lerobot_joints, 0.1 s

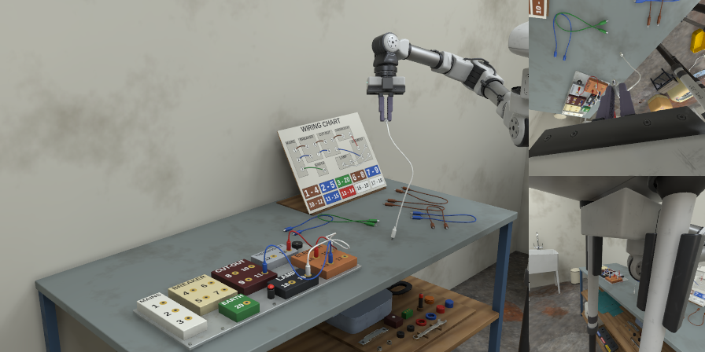R joints 40 103 -68 105 128 -96 120, 617 171 352, -25 27 -93, -72 -70 -1, 10. Torso joints 670. Base. Camera -545 1742 772, 70 -65 -30, -68 -73 -2
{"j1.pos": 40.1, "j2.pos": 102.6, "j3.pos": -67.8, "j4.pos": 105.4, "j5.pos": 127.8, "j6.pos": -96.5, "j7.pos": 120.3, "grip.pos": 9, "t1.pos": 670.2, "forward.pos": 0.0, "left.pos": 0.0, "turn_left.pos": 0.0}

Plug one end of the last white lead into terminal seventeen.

{"j1.pos": 40.5, "j2.pos": 98.5, "j3.pos": -73.3, "j4.pos": 103.8, "j5.pos": 122.2, "j6.pos": -95.3, "j7.pos": 113.6, "grip.pos": 0, "t1.pos": 668.7, "forward.pos": 0.0, "left.pos": 0.0, "turn_left.pos": 0.0}
